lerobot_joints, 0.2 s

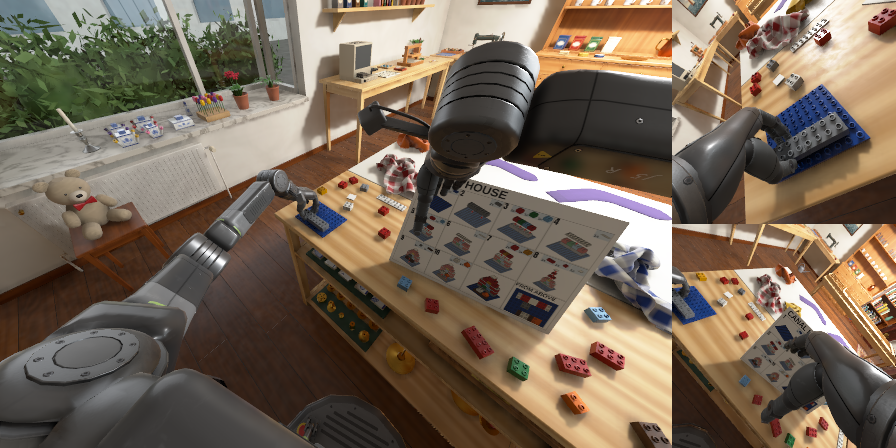R joints 114 15 -85 106 -105 95 -91, 434 25 332, 0 0 -100, 100 0 0, 96, tips 15 -12 123, 21 106 124, 4 106 125, -13 107 122, -28 104 102. L joints 49 39 -27 57 61 -59 -24, 620 404 26, 1 0 -100, -95 31 -1, 25, tips 15 -24 124, 25 -64 125, 6 -65 125, -10 -43 56, -22 -41 51. Torso joints 281. Base. Head 25 42. Camera 89 35 594, 64 31 -70, 42 -91 -2
{"right_j1.pos": 114.0, "right_j2.pos": 15.4, "right_j3.pos": -85.1, "right_j4.pos": 105.8, "right_j5.pos": -104.5, "right_j6.pos": 94.8, "right_j7.pos": -91.1, "right_grip.pos": 100, "right_thumb_x.pos": 14.9, "right_thumb_y.pos": -12.0, "right_thumb_z.pos": 123.1, "right_index_x.pos": 21.1, "right_index_y.pos": 105.6, "right_index_z.pos": 124.2, "right_middle_x.pos": 3.9, "right_middle_y.pos": 106.3, "right_middle_z.pos": 125.3, "right_ring_x.pos": -12.6, "right_ring_y.pos": 106.7, "right_ring_z.pos": 121.6, "right_little_x.pos": -28.2, "right_little_y.pos": 104.4, "right_little_z.pos": 102.2, "left_j1.pos": 48.6, "left_j2.pos": 39.3, "left_j3.pos": -27.3, "left_j4.pos": 57.2, "left_j5.pos": 60.7, "left_j6.pos": -59.1, "left_j7.pos": -24.2, "left_grip.pos": 26, "left_thumb_x.pos": 15.1, "left_thumb_y.pos": -24.2, "left_thumb_z.pos": 124.2, "left_index_x.pos": 24.6, "left_index_y.pos": -64.0, "left_index_z.pos": 124.7, "left_middle_x.pos": 6.3, "left_middle_y.pos": -64.8, "left_middle_z.pos": 124.6, "left_ring_x.pos": -10.1, "left_ring_y.pos": -43.2, "left_ring_z.pos": 55.9, "left_little_x.pos": -21.8, "left_little_y.pos": -41.4, "left_little_z.pos": 51.2, "t1.pos": 280.5, "forward.pos": 0.0, "left.pos": 0.0, "turn_left.pos": 0.0, "pan.pos": 24.7, "tilt.pos": 42.0}

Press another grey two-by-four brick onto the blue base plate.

{"right_j1.pos": 114.0, "right_j2.pos": 15.3, "right_j3.pos": -85.1, "right_j4.pos": 105.4, "right_j5.pos": -104.5, "right_j6.pos": 94.8, "right_j7.pos": -91.3, "right_grip.pos": 100, "right_thumb_x.pos": 14.9, "right_thumb_y.pos": -12.0, "right_thumb_z.pos": 123.1, "right_index_x.pos": 21.1, "right_index_y.pos": 105.6, "right_index_z.pos": 124.3, "right_middle_x.pos": 3.9, "right_middle_y.pos": 106.3, "right_middle_z.pos": 125.3, "right_ring_x.pos": -12.6, "right_ring_y.pos": 106.7, "right_ring_z.pos": 121.6, "right_little_x.pos": -28.2, "right_little_y.pos": 104.3, "right_little_z.pos": 102.2, "left_j1.pos": 48.4, "left_j2.pos": 38.8, "left_j3.pos": -27.5, "left_j4.pos": 56.1, "left_j5.pos": 60.7, "left_j6.pos": -58.8, "left_j7.pos": -24.8, "left_grip.pos": 11, "left_thumb_x.pos": 18.1, "left_thumb_y.pos": -52.0, "left_thumb_z.pos": 114.6, "left_index_x.pos": 22.1, "left_index_y.pos": -50.7, "left_index_z.pos": 120.6, "left_middle_x.pos": 5.8, "left_middle_y.pos": -52.4, "left_middle_z.pos": 119.7, "left_ring_x.pos": -10.2, "left_ring_y.pos": -43.5, "left_ring_z.pos": 55.7, "left_little_x.pos": -21.2, "left_little_y.pos": -40.5, "left_little_z.pos": 52.0, "t1.pos": 279.8, "forward.pos": 0.1, "left.pos": 0.0, "turn_left.pos": 0.0, "pan.pos": 24.7, "tilt.pos": 42.0}
